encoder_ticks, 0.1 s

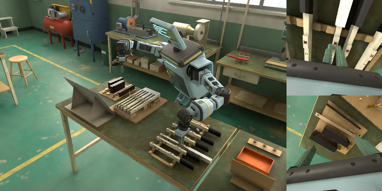R joints 126 54 -84 104 -81 102 -108, 490 -288 223, 0 0 -100, 35 94 0, 110. L joints 105 82 -88 84 89 -81 -65, 441 599 50, 0 0 -100, 92 40 0, 12. Torso joints 411. Base. Camera 1156 1461 1032, -39 -77 -50, -90 44 1
3479,2663,1094,3231,1127,3205,816,110,3242,2980,1046,2999,3066,1130,1312,12,411,0,0,2048

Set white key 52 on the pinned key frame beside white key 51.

3479,2663,1093,3231,1127,3205,816,110,3241,2980,1046,2998,3066,1130,1311,0,411,0,0,2048
